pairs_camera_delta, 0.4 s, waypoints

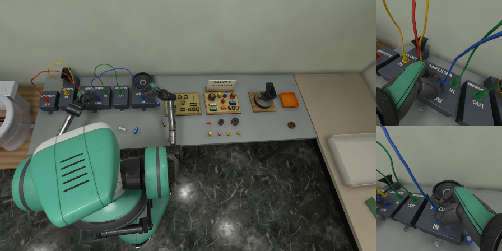R -285 -208 1272, -81 30 51, -11 -92 37, 0, tips 16 35 124, 17 56 126, 7 45 62, -10 43 56, -22 42 51. L -578 -187 1232, 43 -15 89, 73 64 -25, 0, tips 15 -35 124, 17 -55 126, 6 -45 63, -10 -43 56, -22 -41 51. Base. Camera 2003, 10 -42 -90

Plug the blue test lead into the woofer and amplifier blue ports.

R: position x=+0 y=+6 z=+10 rotation rx=+0.5 ry=-0.7 rz=+0.4 grip=-1 thumb thumb_x=+3 thumb_y=+22 thumb_z=-8 index index_x=+3 index_y=-23 index_z=-10 middle middle_x=+0 middle_y=+0 middle_z=+0 ring ring_x=+0 ring_y=-1 ring_z=+1 little little_x=+0 little_y=+0 little_z=+0 | L: position x=-2 y=+5 z=+11 rotation rx=-0.1 ry=+1.0 rz=-0.5 grip=+1 thumb thumb_x=+3 thumb_y=-21 thumb_z=-8 index index_x=+4 index_y=+22 index_z=-10 middle middle_x=+0 middle_y=+0 middle_z=+0 ring ring_x=+0 ring_y=+0 ring_z=+0 little little_x=+0 little_y=+0 little_z=+0 | base forward=+0 left=+0 turn_left=+0.0
